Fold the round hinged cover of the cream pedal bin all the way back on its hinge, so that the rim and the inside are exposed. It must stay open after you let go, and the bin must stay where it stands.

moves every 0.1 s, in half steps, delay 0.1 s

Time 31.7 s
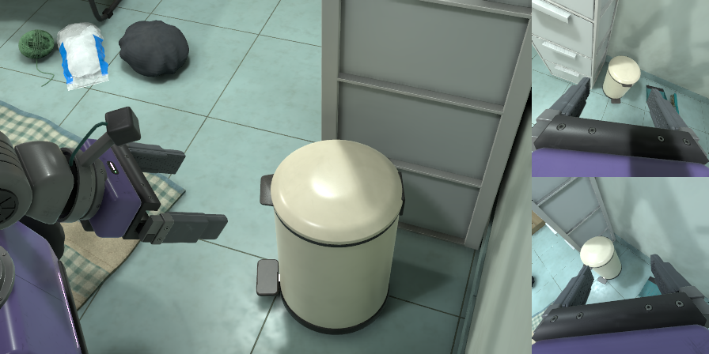C549 R473638363567562540550503413094e414529333 L431637497578557475479486403094e357536492

hold
R500506500 L500506500
R500520500e502520500 L500520500e500520500
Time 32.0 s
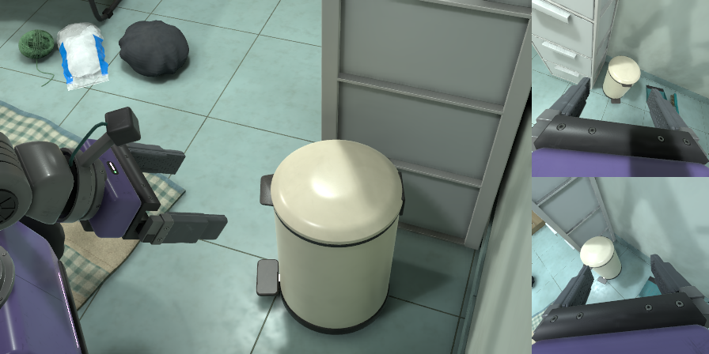C549 R473638363567562540550503413094e414529333 L431637497578557475479486403094e357536492

R500534500e496536500 L500534500e498536498
R500540500e492542499 L500540500e496542498
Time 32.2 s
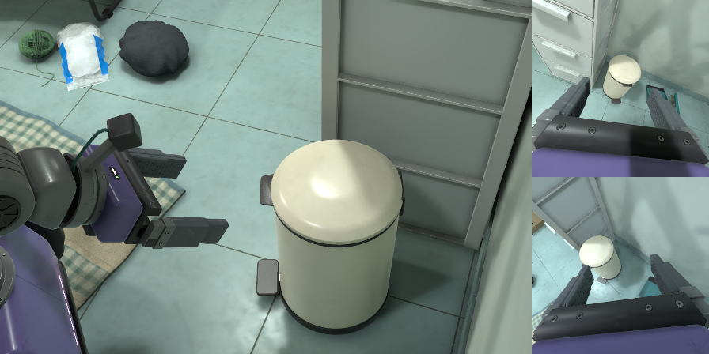C549 R473642363567562540550503413094e415533334 L431641497578557475479486403094e357541493

R500532500e496534500 L500532500e498534498
R500518500e498520500 L500520500e500520500
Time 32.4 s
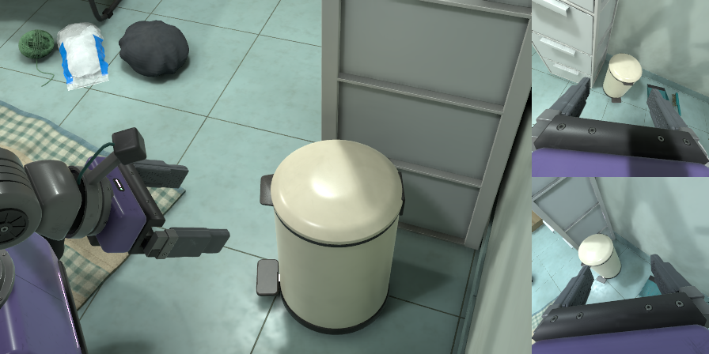C549 R473646363567562540550503413094e414537333 L431645497578557475479486403094e357544492

L500506500
R500500500
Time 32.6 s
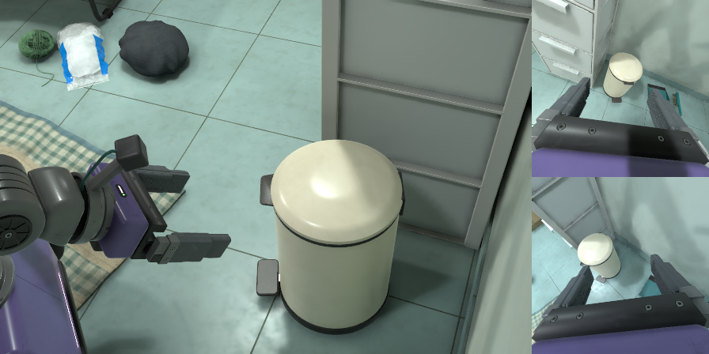C549 R473646363567562540550503413094e414538333 L431645497578557475479486403094e357545492

hold
hold
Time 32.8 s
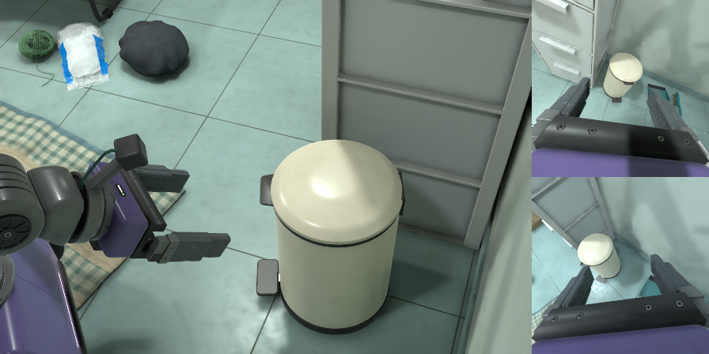C549 R473646363567562540550503413094e414538333 L431645497578557475479486403094e357545492

R517504510501496504494
R535506525501492510484
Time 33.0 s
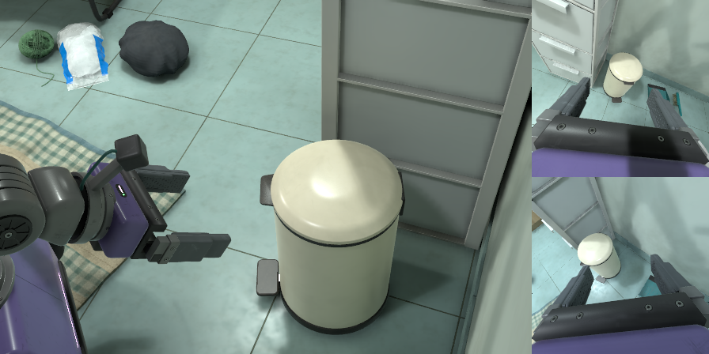C549 R475647363566562541551503414094e415538334 L431645497579557475479486403094e357545492

R551512543500488518500
R558516556499486522471
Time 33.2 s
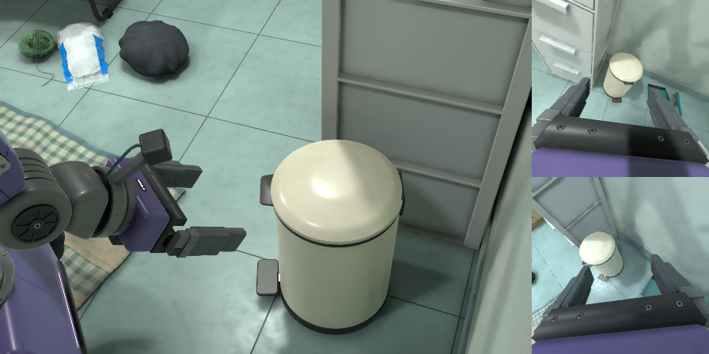C549 R480648368560566544554507416092e418539335 L431645497578557475479486403094e357545492

R560526566495488526500
R557534574488492529475
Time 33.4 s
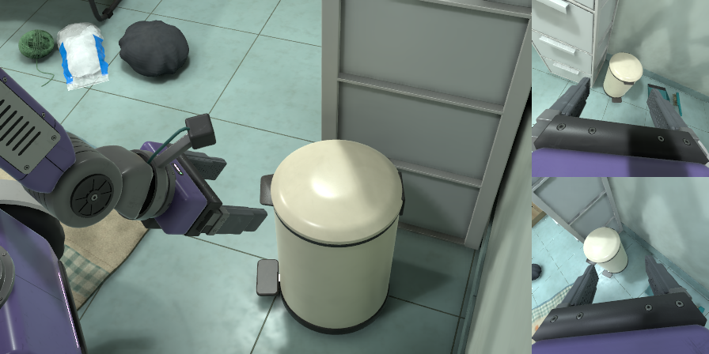C549 R486651375552572546557511419065e423542338 L431645497578557475479486403094e357545492

R546534568487498523500
R533532557488502515500
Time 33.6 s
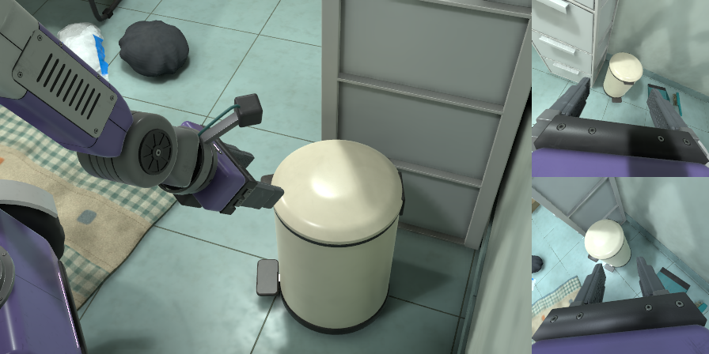C549 R492654382544579542557512419052e428545341 L431645497578557475479486403094e357545492

R522534553488502513488
R525544560486504512500e549548508
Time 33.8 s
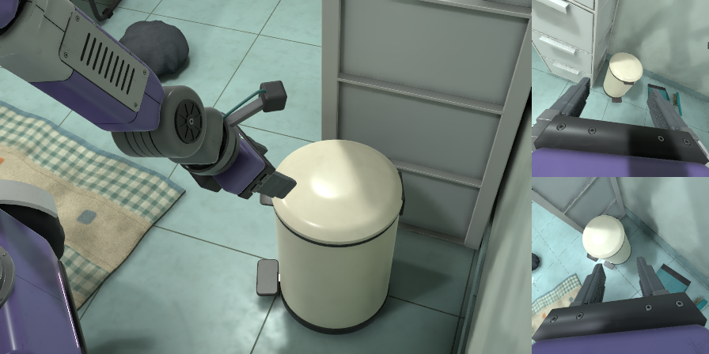C549 R494658388541583539556511418040e433548344 L431645497578557475479486403094e357545492

R528556570483506510487e557560525
R525566576483508504500e560562552
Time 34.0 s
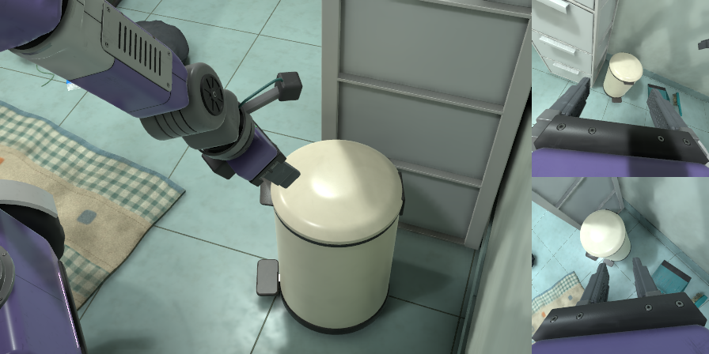C549 R496662394538586534555509417034e435551344 L431645497578557475479486403094e357545492

R516570581486508500487e555566563
R510574578489508495500
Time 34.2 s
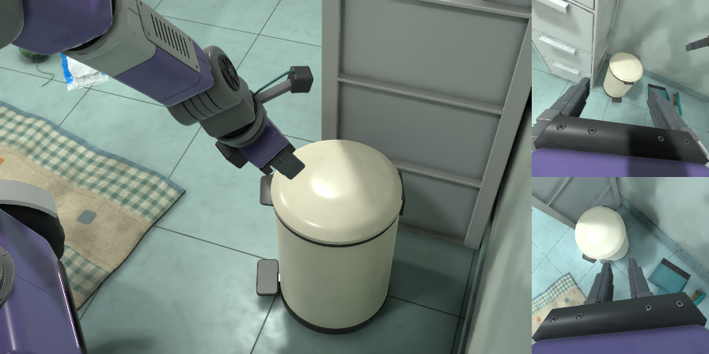C549 R499672404539588527552503415014e445562353 L431645497578557475479486403094e357545492

R503580575491506493486
R495582574493504491500
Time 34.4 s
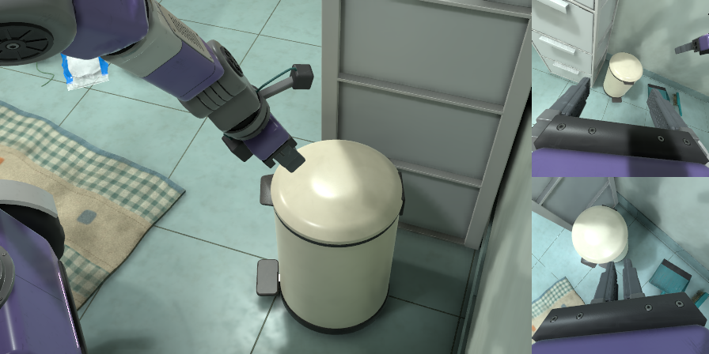C549 R499680412541588523550499413000e450571358 L431645497578557475479486403094e357545492

R487584571495504489500
R482588566500502486500
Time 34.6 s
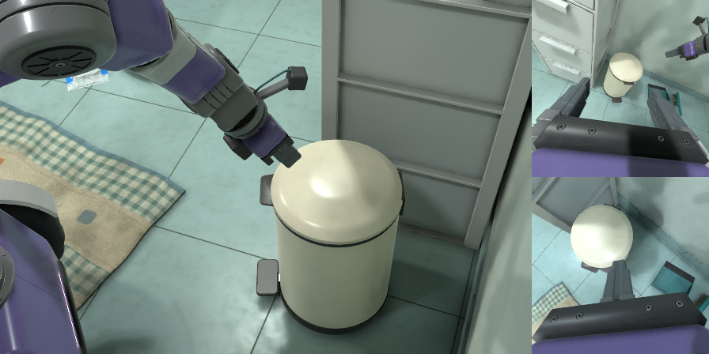C549 R498689420545587520548495413000e453580364 L431645497578557475479486403094e357545492

R476590563504500486500
R468590559506500487500
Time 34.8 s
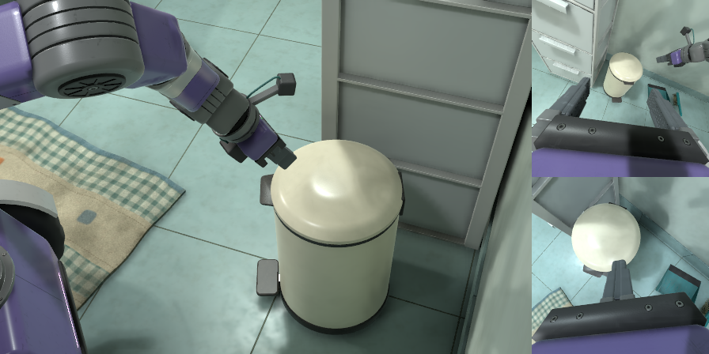C549 R496699427549584521548494412000e456591368 L431645497578557475479486403094e357545492

R463590554508500487500
R456590549510498485500
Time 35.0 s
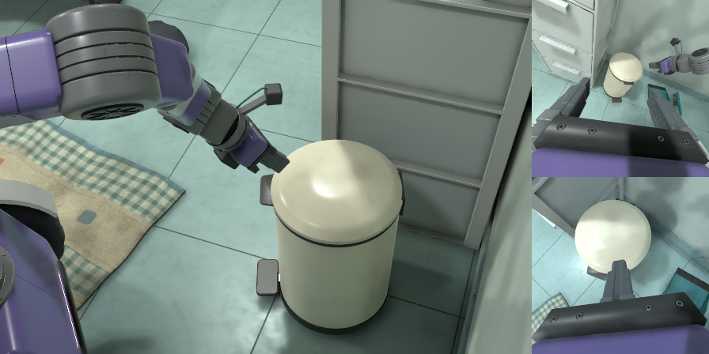C549 R492708433554581523547494412000e456603371 L431645497578557475479486403094e357545492

R450590544512498485500
R443588537514498484500
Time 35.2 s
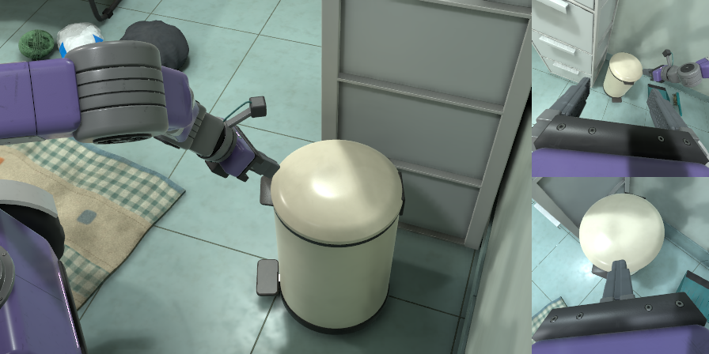C549 R487717438558577527547495412000e455615374 L431645497578557475479486403094e357545492

R438588529514500482500
R437578520514500484500
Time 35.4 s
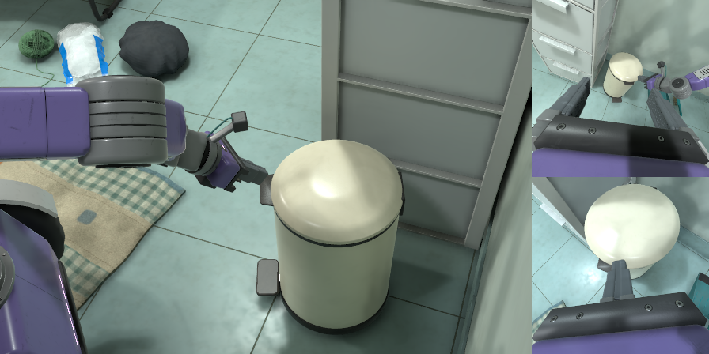C549 R483724441562573530547497412000e454621374 L431645497578557475479486403094e357545492

R440566513512502485500
R451548504510502487500
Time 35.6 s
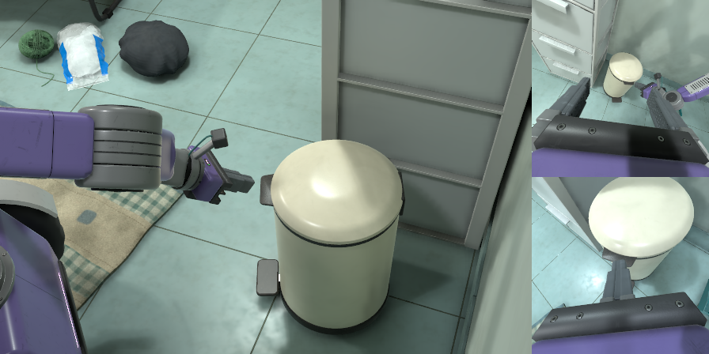C549 R475733443567566534546499411000e448637376 L431645497578557475479486403094e357545492

R462534501507502489500
R480520499505502493500
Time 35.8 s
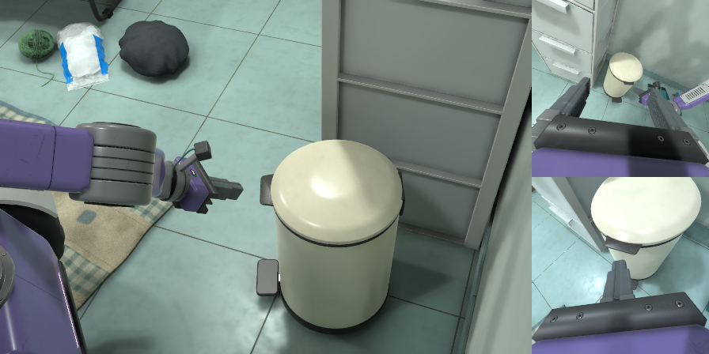C549 R472736443569563535545500411000e447641377 L431645497578557475479486403094e357545492

hold
hold
